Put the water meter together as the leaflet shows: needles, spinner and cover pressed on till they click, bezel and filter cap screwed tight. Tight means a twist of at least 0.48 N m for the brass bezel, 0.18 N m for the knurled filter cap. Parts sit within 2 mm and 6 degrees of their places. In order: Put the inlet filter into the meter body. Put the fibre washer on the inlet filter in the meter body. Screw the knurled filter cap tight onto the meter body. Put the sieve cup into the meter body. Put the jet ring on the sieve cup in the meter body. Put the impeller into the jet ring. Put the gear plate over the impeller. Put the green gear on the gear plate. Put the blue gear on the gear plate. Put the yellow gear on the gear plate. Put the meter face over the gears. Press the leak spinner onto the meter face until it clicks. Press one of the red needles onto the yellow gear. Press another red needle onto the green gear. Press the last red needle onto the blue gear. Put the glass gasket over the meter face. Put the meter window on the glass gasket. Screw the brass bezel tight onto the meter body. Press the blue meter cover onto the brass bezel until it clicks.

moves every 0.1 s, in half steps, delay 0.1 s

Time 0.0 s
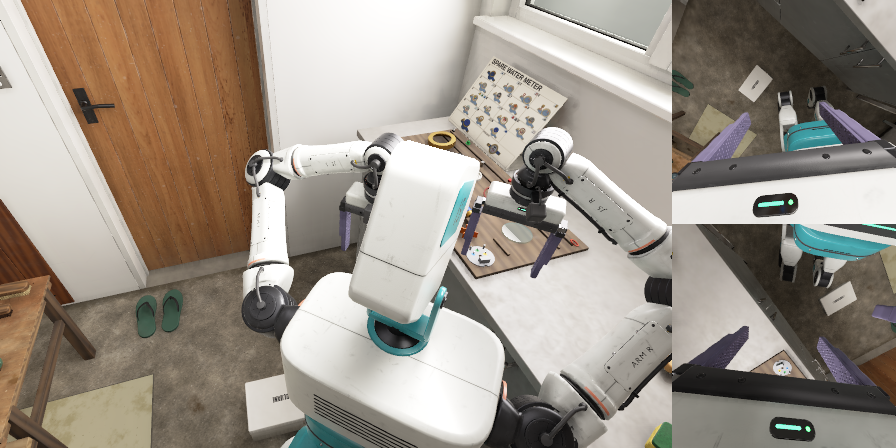C542 R587648388500600500410500545128e636615342 L523658400500600500589500455128e464623433

hold
B501500505
B504500518
B508500534
B511501549
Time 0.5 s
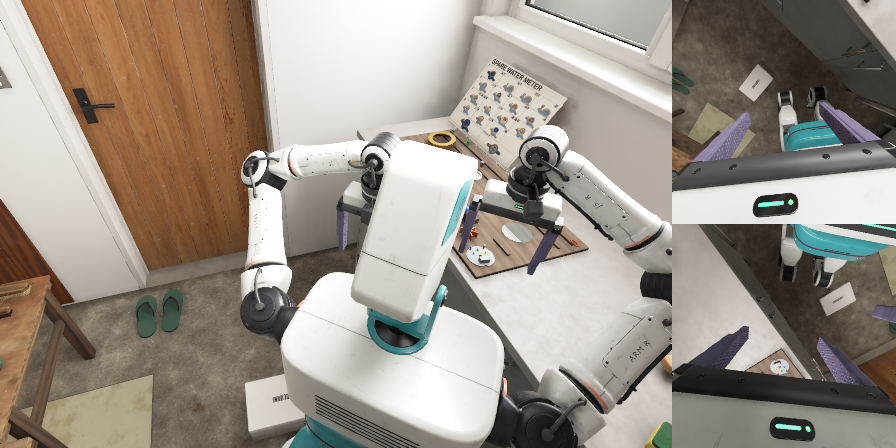C542 R585647391500600500409500541128e635615346 L521657401500600500591500458128e462623432

R497500504 L498500501 B513501560
B514501566
B514501567
B514501562
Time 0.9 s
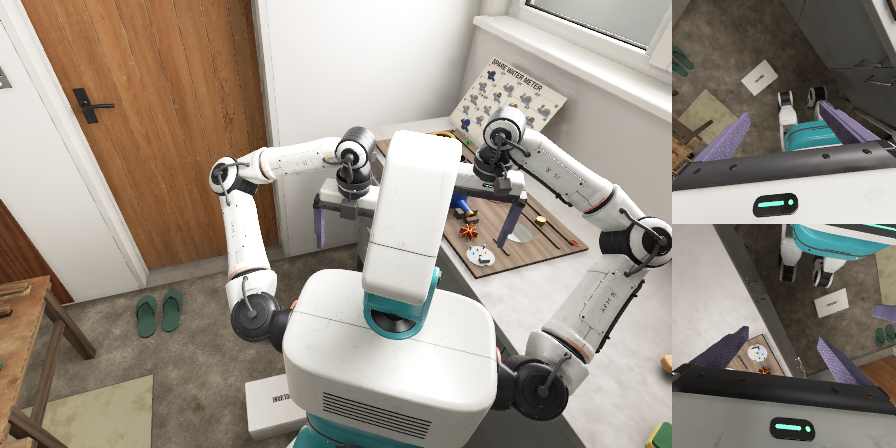C542 R573647408500600500403500524128e632615370 L508657406500600500597500476128e446623426

B512500552
B508500538
R504500498 B504500521
hold
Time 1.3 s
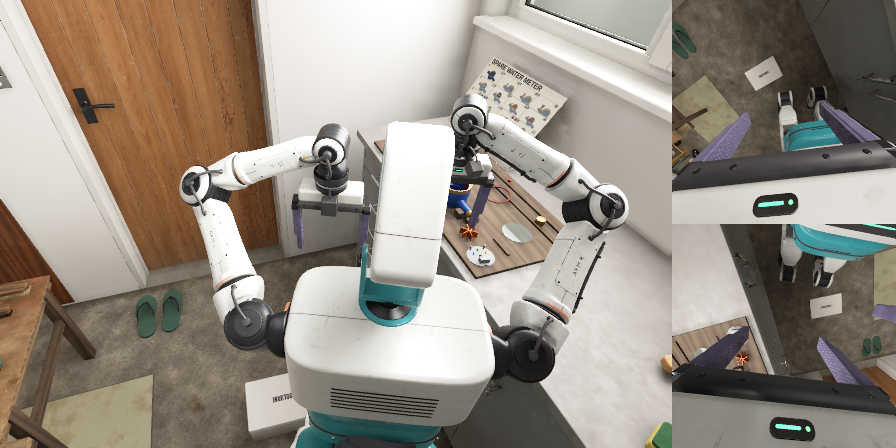C542 R562648419500600500400500510128e625614393 L499658408500600500599500490128e433623417

L503500501 B500500501
R502500499 B500500502
B501500505
B502500507
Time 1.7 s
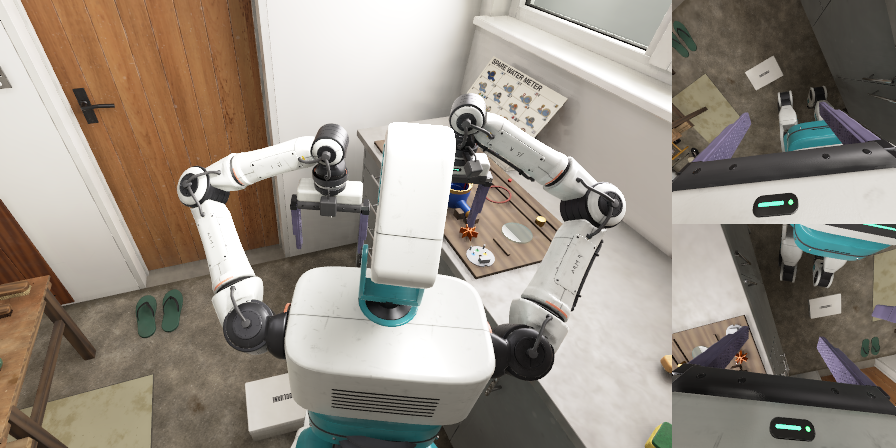C542 R562647419500600500400500509128e624615394 L498658407500600500600500491128e432623416

B502500508
B502500510
B503500511
B503500512
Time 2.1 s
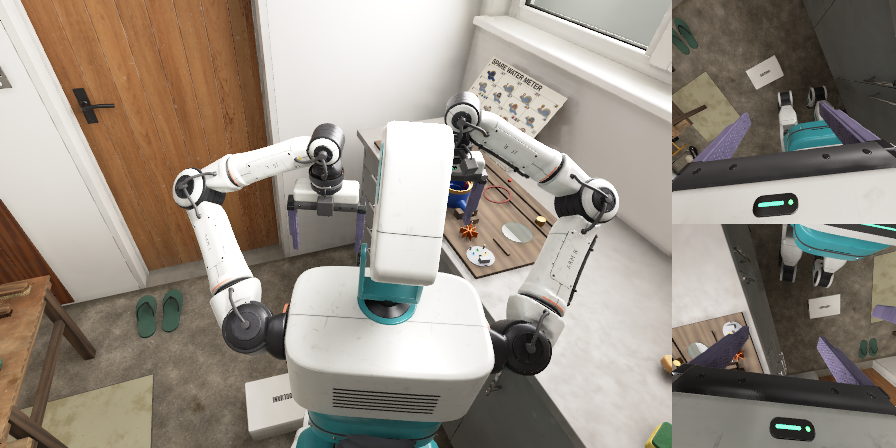C542 R560647421500600500400500506128e623615398 L496658408500600500600500494128e430623415

B503500513
B503500515
B503500516
B503500516
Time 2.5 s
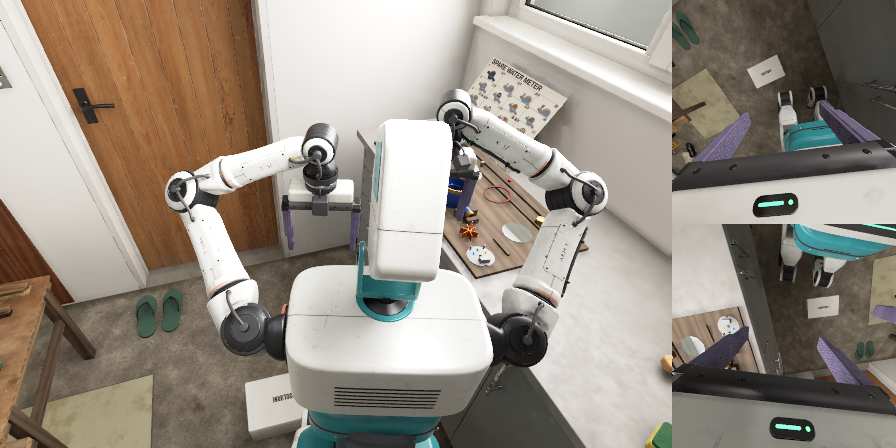C542 R556647424500600500400500502128e620615403 L493658408500600500600500498128e427623413

B504500516
B504500517
B504500517
B504500517
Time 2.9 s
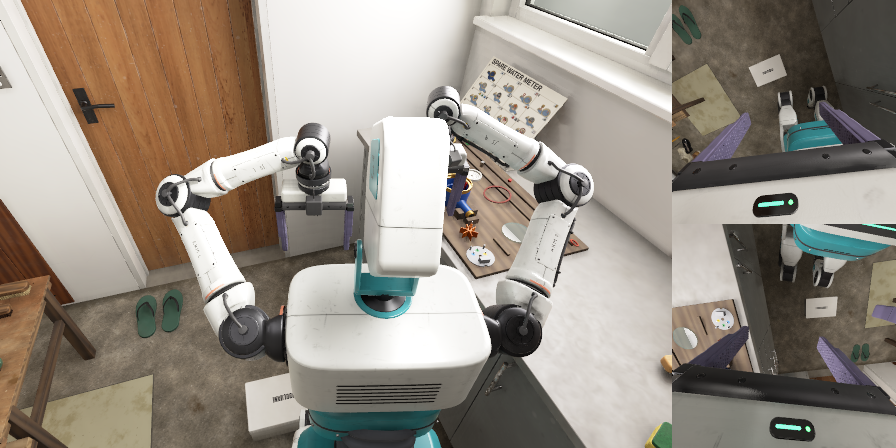C542 R552648427500600500400500497128e617615409 L490658408500600500600500503128e423623409

B504500517
B504500518
B503500517
B503500516
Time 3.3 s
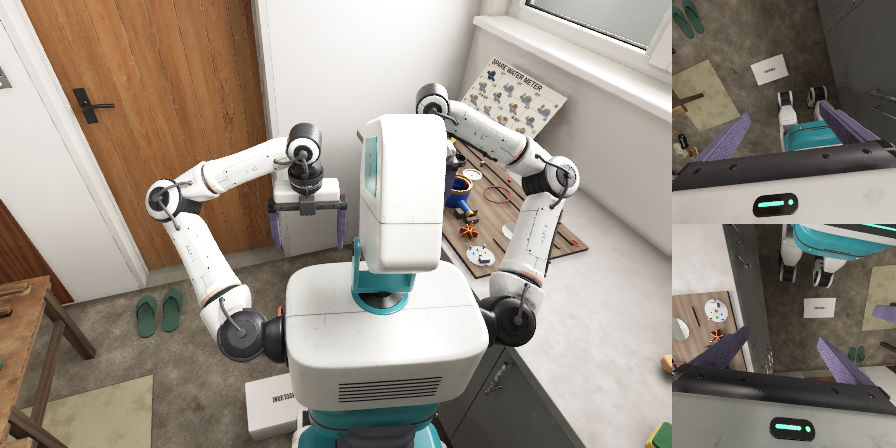C542 R547647430500600500400500492128e613615416 L486658408500600500600500508128e419623406

B503500515
B504500515
B503500514
B503500512
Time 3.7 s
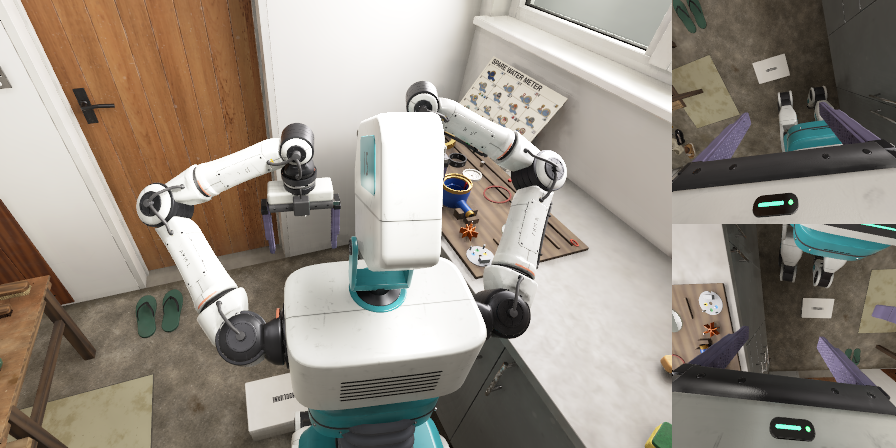C542 R543647433500600500401500487128e609615422 L483658408500600500599500513128e416623402

B502500511
B502500510
B502500508
B502500506
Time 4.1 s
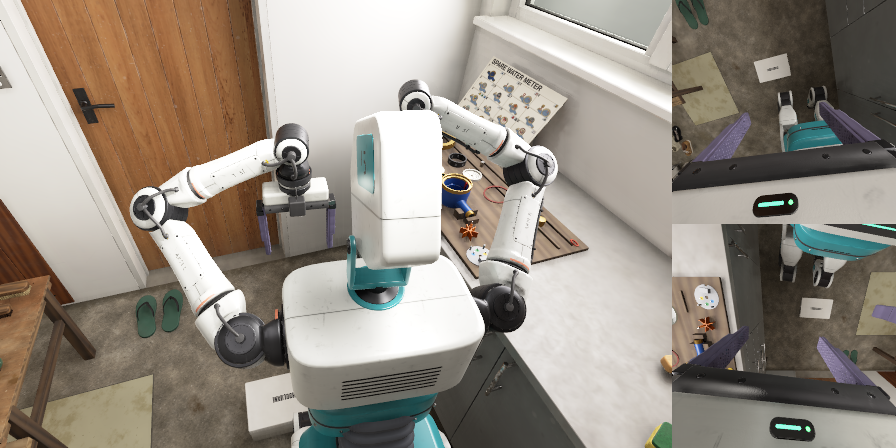C542 R540647434500600500401500484128e606615426 L481658407500600500599500516128e414623399

B501500505
B501500504
L499500498
hold
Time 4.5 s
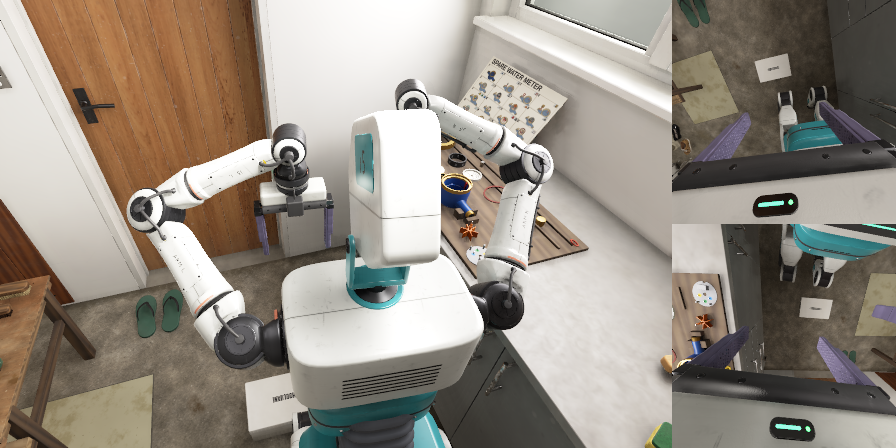C542 R538647435500600500402500482128e605615428 L480658407500600500598500517128e413623398

B500500501
hold
B500500502
B500500502
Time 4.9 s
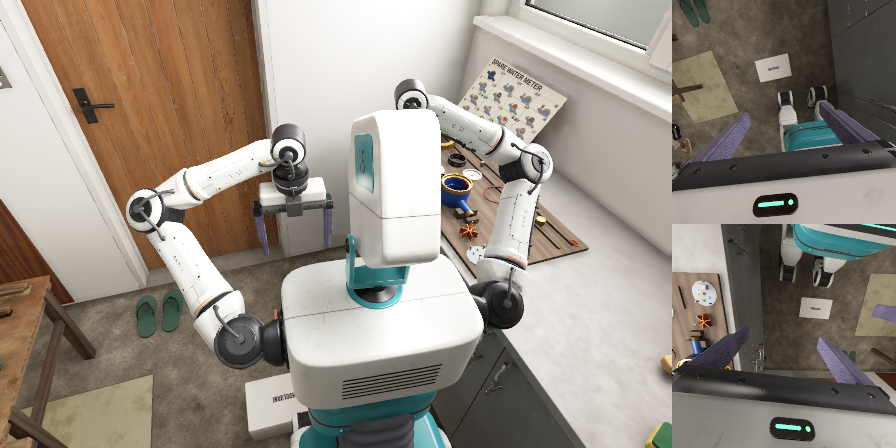C542 R538647435500600500402500482128e604615428 L480658407500600500598500518128e413623398

B501500503
B501500504
B501500504
B501500504
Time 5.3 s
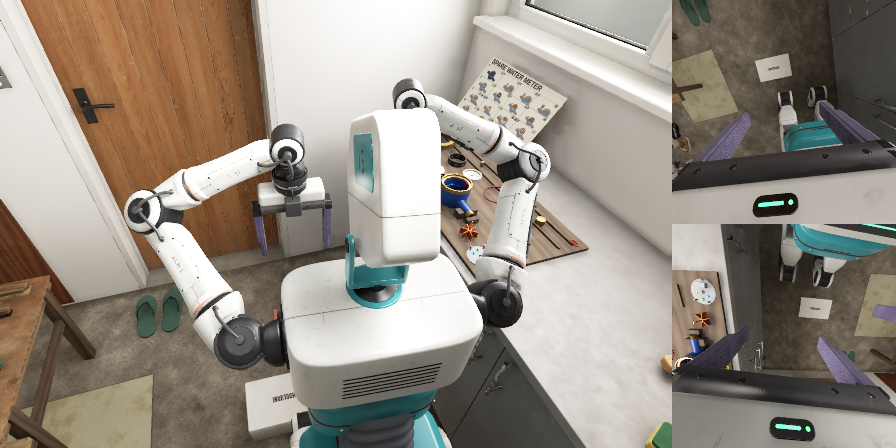C542 R537648436500600500402500481128e604615429 L479658407500600500598500519128e412623397

B501500505
B501500506
B501500506
B502500507
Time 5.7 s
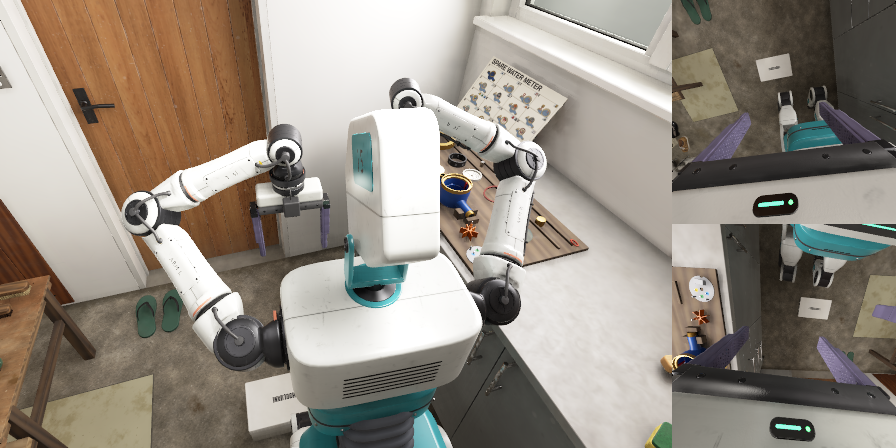C542 R535647436500600500402500480128e602615431 L478658407500600500598500520128e411623396

B502500507
B502500507
B501500507
B501500508
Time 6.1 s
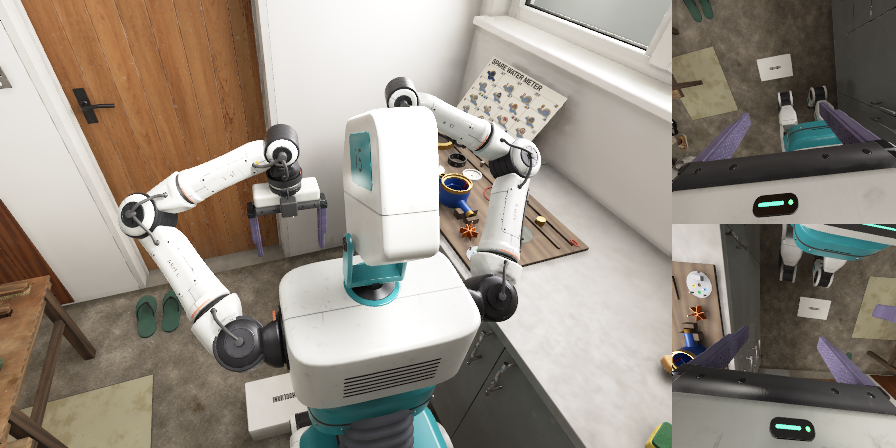C542 R533647438500600500403500478128e600615433 L476658406500600500598500522128e410623394

B502500508
B502500509
B502500509
B502500509
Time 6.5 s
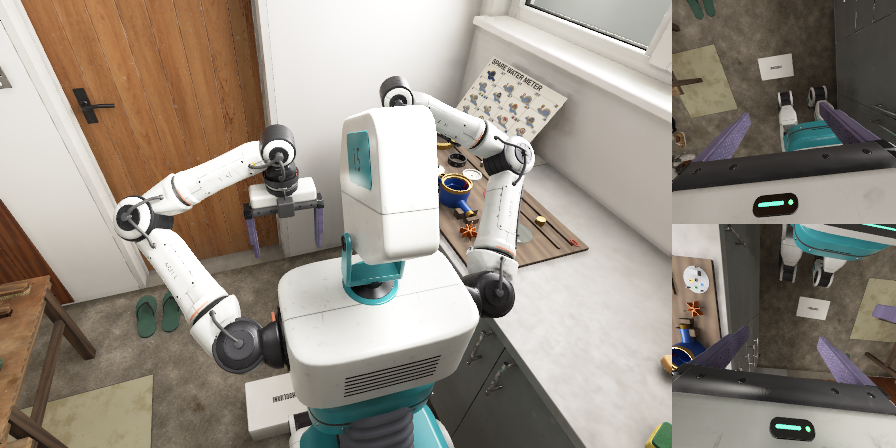C542 R531648439500600500403500475128e598615436 L475658406500600500597500525128e409623392

B502500508
B502500509
B499500498
hold
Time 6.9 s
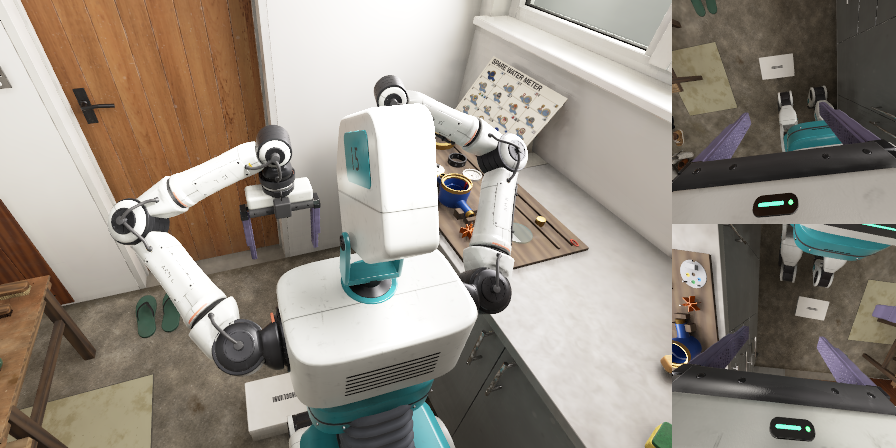C542 R528647439500600500404500473128e595615438 L473658406500600500596500527128e407623390

hold
hold
hold
hold
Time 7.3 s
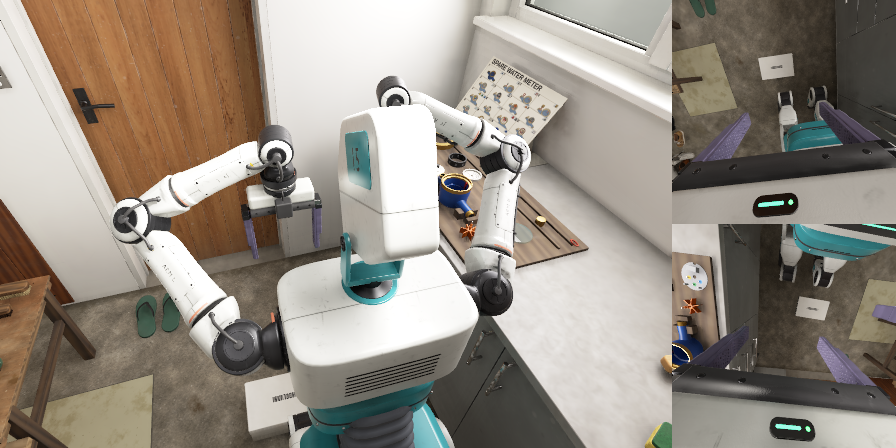C542 R529648439500600500403500474128e596615437 L474658406500600500597500526128e408623391

hold
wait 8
B500500499
B499500496
B498500493
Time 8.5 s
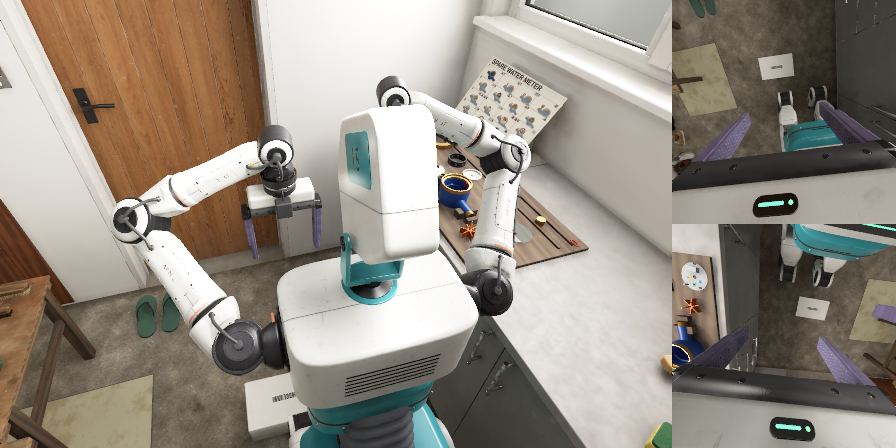C542 R530647439500600500403500474128e596615437 L474658406500600500597500526128e408623391

B498500491
B499500493
R500498500 L500498500 B501500503
R498490501e498488501 L497490499e499490498
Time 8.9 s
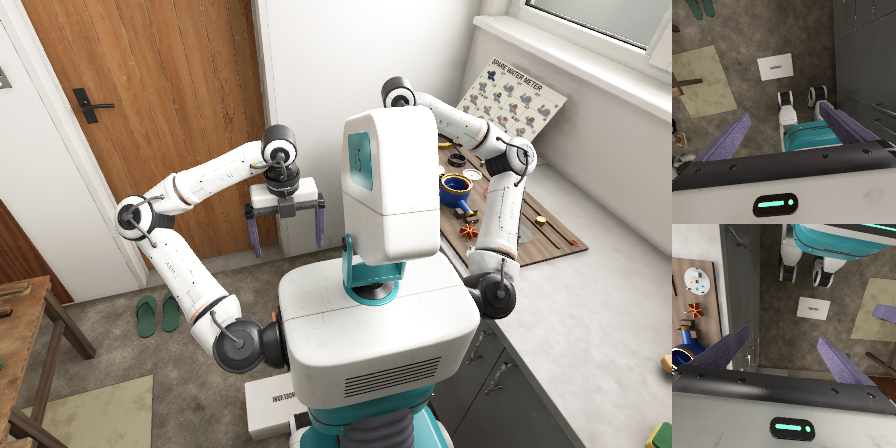C542 R532647438500600500403500476128e598615435 L475658406500600500597500524128e409623393

R496476500e498474501 L497476499e497476499
R500462500e500462500 L500462500e500462500
R504452500e500456500 L503452501e503456501
R502448499e499454498 L503448501e504452500
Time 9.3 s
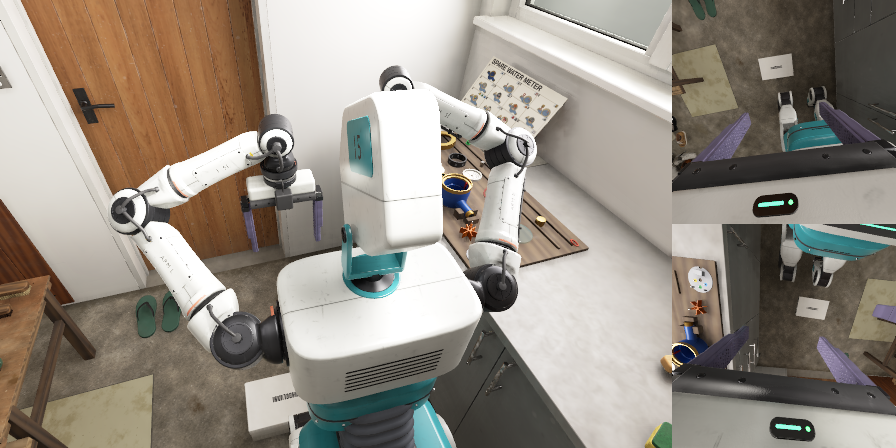C542 R531641438500600500403500475128e597610436 L474651406500600500597500525128e409618392

R500454500e497456499 L500454500e503456501
R500456500e497458499 L500456500e500458500
R500460500e500460500 L500460500e500460500
R500462500e500460500 L500462500e500462500
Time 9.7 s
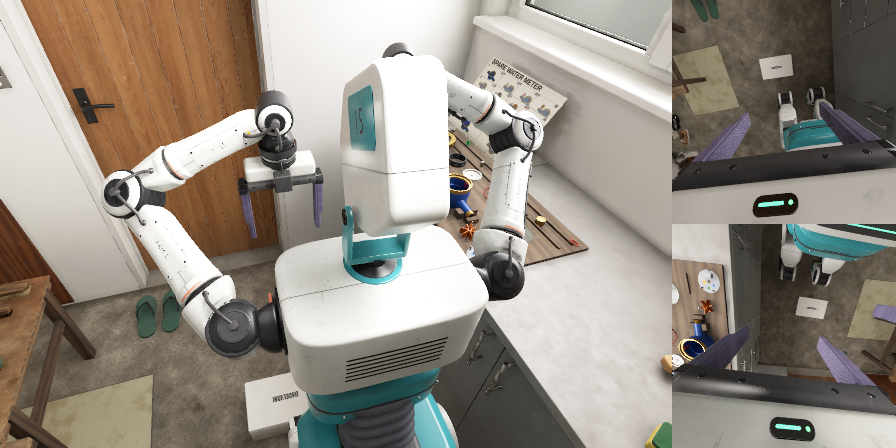C542 R531630438500600500403500475128e597600436 L475640406500600500597500525128e409608392

R500460500e500460500 L500460500e500460500
R500460500e500460500 L500462500e500460500
R500460500e500460500 L500460500e500460500
R500462500e500460500 L500462500e500460500
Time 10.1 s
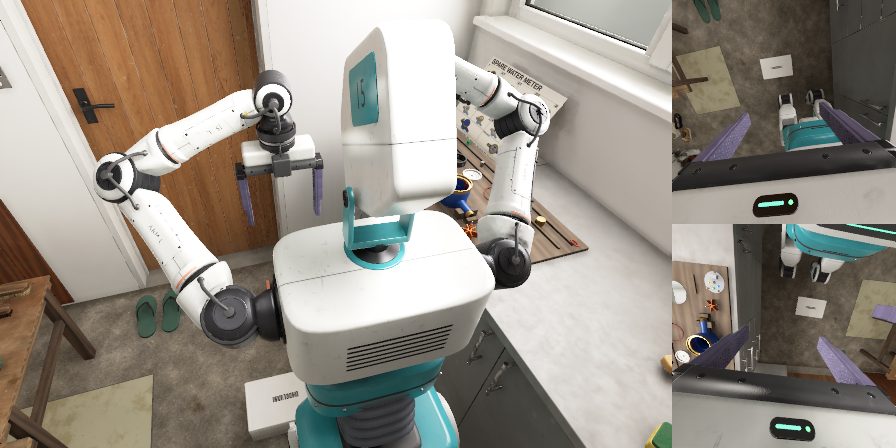C542 R531622438500600500403500475128e597591436 L475632406500600500597500525128e409600392

R500464500e501460502 L500462500e498460501
R500472500e504462503 L500470500e496464500
R500484500e504476503 L500484500e497478499
hold
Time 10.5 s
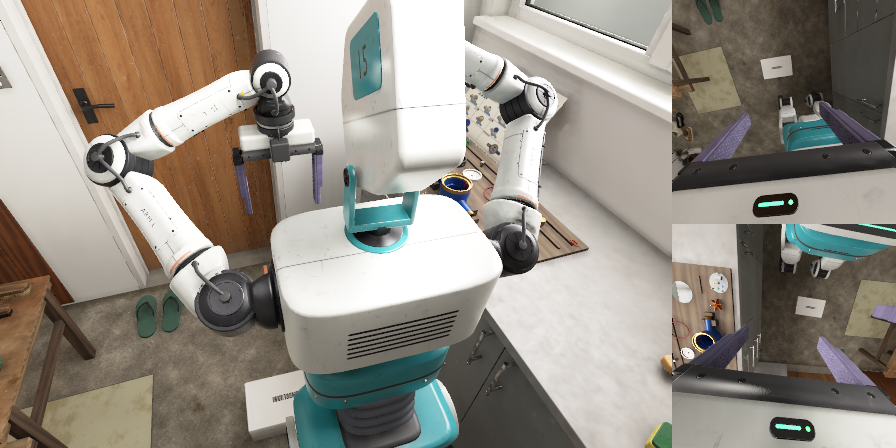C542 R531615438500600500403500475128e597582436 L475625406500600500597500525128e409591392

hold
hold
R500498500
hold
R505502504 L501500506
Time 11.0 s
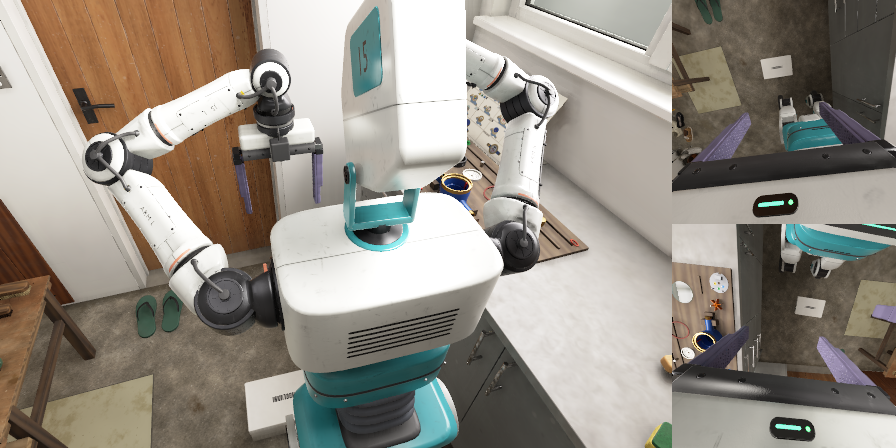C542 R531615438500600500403500475128e598582436 L475625406500600500597500525128e409590392

R511510512e518496491 L505504518e503488494
R528522528e538494482 L510508540e507476492
R546536544e555496475 L516512564e518468495
R561548558e562502472 L522518584e528464501
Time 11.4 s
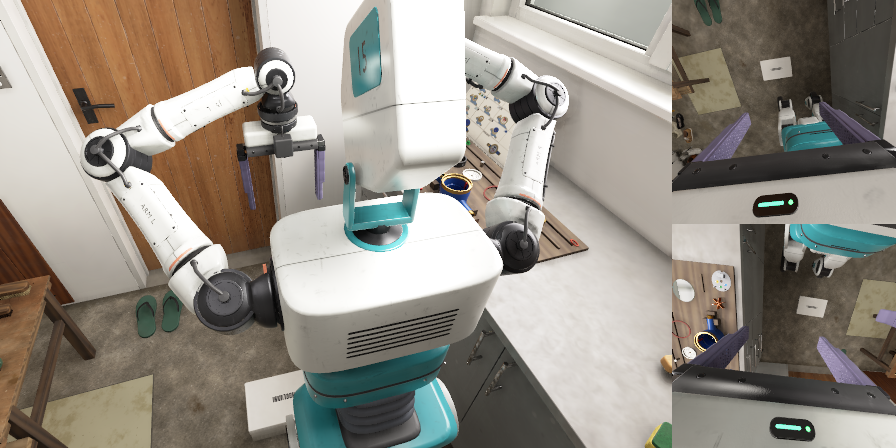C542 R535618443500600500403500475128e602581434 L476626412500600500597500525128e410588391

R567554566e560516477 L525522598e538474516
R567554566e551530489 L526522604e546494535
R562552562 L527522606e550508546
R550542551 L524522600e551514545
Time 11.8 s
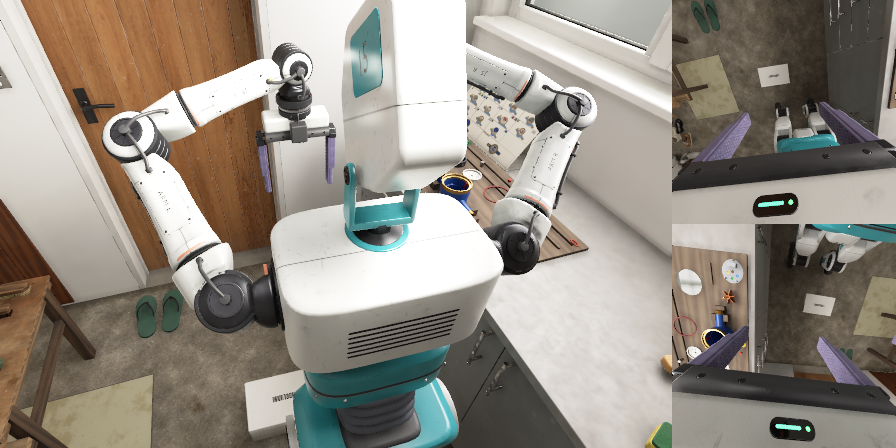C542 R549630456500600499403500475128e614585430 L481631433500600499597500525128e418583395

R534526534 L522522592e551514541
R518514517 L518518572
L513512550
R500500500 L508506528
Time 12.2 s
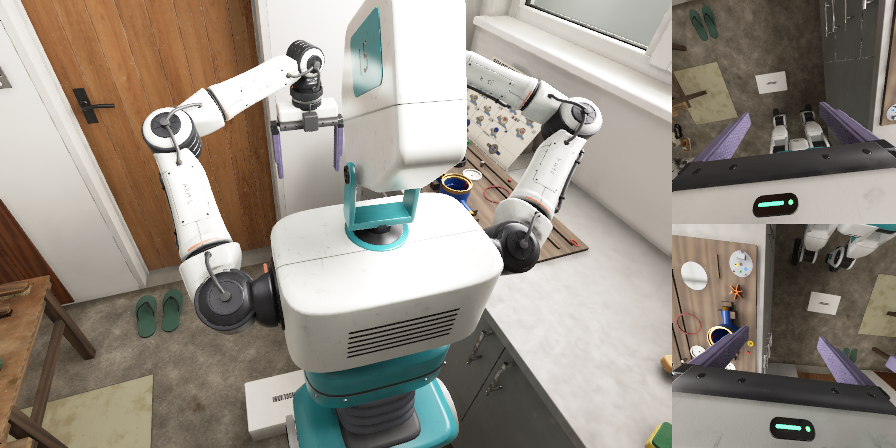C542 R556635463500600500403500475128e619590429 L486635451500600499597501525128e429586404

hold
R500500500 L501500502
hold
hold
B500500501
